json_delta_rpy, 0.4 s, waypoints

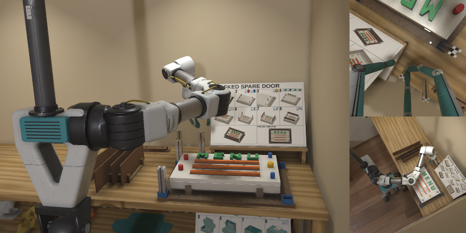R 734 -289 172, 17 -16 -97, 2 99 -16, 24, tips 0 -42 200, 6 3 200, -6 3 200. Base. Camera -775 -546 609, 94 23 -25, 22 -97 -6

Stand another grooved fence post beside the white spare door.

{"arm": {"position": {"x": 67.9, "y": 18.8, "z": -42.3}, "rotation": {"roll": -3.0, "pitch": -0.4, "yaw": -1.0}, "thumb": {"thumb_x": 0.0, "thumb_y": 0.1, "thumb_z": 0.0}, "index": {"index_x": -0.4, "index_y": 0.0, "index_z": -0.2}, "middle": {"middle_x": 0.5, "middle_y": 0.0, "middle_z": -0.2}}}
